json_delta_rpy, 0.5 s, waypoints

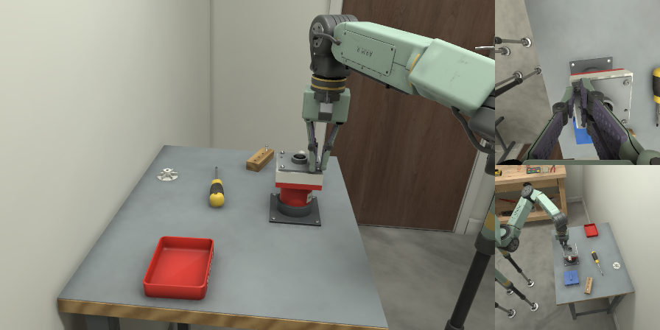R 578 -103 139, 0 0 -100, 96 -28 0, 8. Base. Camera 804 616 473, -10 -90 -43, -99 9 4

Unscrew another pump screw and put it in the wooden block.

{"arm": {"position": {"x": 1.3, "y": 0.3, "z": 1.0}, "rotation": {"roll": 0.2, "pitch": 0.1, "yaw": 4.6}, "grip": 0.19}, "base": {"forward": -0.4, "left": 0.3, "turn_left": 0.0}}
